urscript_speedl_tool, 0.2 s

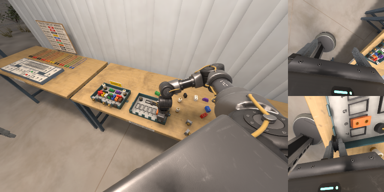R 124 683 371, 0 100 0, 36 0 93, 16. L -507 383 79, 0 100 0, 7 0 100, 110. Base. Head -28 49. Camera 756, 0 75 66, 100 0 0

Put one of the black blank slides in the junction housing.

speedl(in_tool([0.002, 0.001, 0.027, 0.00, 0.00, 0.00]), a=5) # right
rq_move(254) # right
speedl(in_tool([0.000, 0.000, 0.000, 0.00, 0.00, 0.00]), a=5) # left
rq_move(0) # left
set_base([0.000, 0.000, 0.00])
set_head([0.00, 0.00])
